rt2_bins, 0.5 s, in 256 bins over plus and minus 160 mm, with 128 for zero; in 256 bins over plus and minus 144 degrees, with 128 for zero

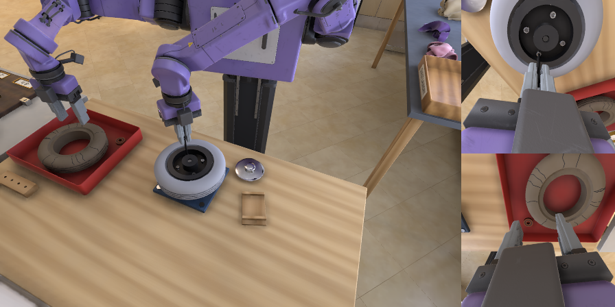R 430 -420 171, 0 0 -100, 0 -100 0, 56. L 413 -105 148, 0 0 -100, 66 -75 0, 8. Base. Camera 888 120 637, -67 -13 -73, -21 98 2

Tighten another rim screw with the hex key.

0 128 128 128 128 128 128 102 129 128 128 128 128 129 255 128 128 128
